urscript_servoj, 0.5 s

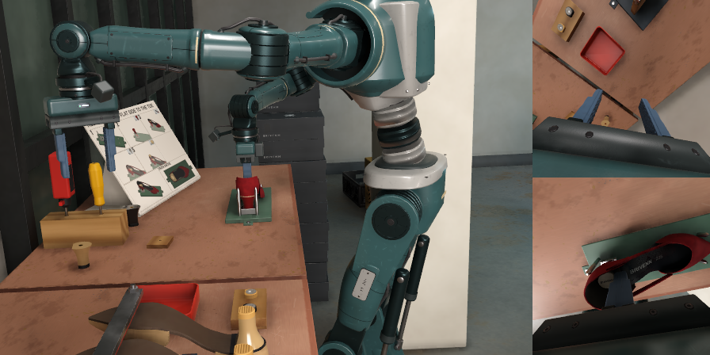R joints 68 5 -95 91 67 -84 -116, 367 60 83, 1 0 -100, 41 -91 1, 0. L joints 102 89 -94 63 -93 96 -63, 339 687 280, 1 0 -100, 60 80 1, 65. Torso joints 472. Base. Camera -374 1472 503, 42 -87 -25, -90 -42 -5
servoj([1.1851, 0.0855, -1.6531, 1.5858, 1.1756, -1.4707, -2.0317]) # right
rq_move(255) # right
servoj([1.7829, 1.5452, -1.6467, 1.0937, -1.6224, 1.6814, -1.1015]) # left
rq_move(105) # left
set_torso([0.472])
set_base([0.000, 0.000, 0.0000])

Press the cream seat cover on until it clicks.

servoj([1.1978, 0.0828, -1.6402, 1.6003, 1.1873, -1.4867, -2.0218]) # right
rq_move(254) # right
servoj([1.7827, 1.5449, -1.6469, 1.0927, -1.6221, 1.6811, -1.1022]) # left
set_base([0.000, 0.000, 0.0002])
